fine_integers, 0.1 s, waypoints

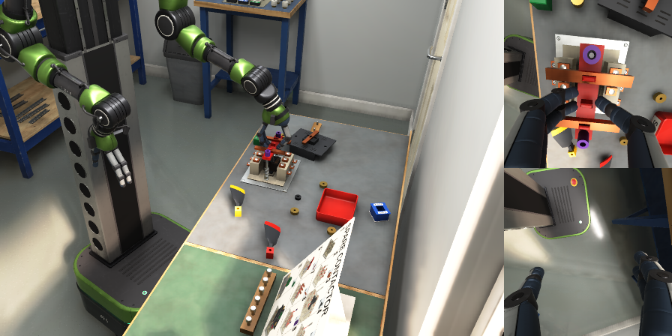R 176 -201 889, 4 -1 -100, 100 -5 4, 126, tips 0 -75 146, 12 74 147, -12 74 147. L 451 260 860, -2 -1 -100, 95 30 -2, 23, tips 0 18 145, 12 -21 146, -12 -21 146. Base. Camera 1186 -874 1732, -48 66 -58, 80 60 2
17579,-20066,88870,22496,21360,307,12610,0,-7487,14558,1151,7367,14672,-1152,7367,14672,45140,25995,85963,-18485,-25249,307,2251,0,1843,14475,1152,-2124,14640,-1151,-2111,14641,0,0,0

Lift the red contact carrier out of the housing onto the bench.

17597,-20057,88856,22527,21390,371,12610,0,-7483,14560,1152,7361,14675,-1151,7361,14675,44780,26723,92030,-18397,-25260,302,853,0,356,13902,1151,-846,14242,-1151,-741,14161,6,-5,1
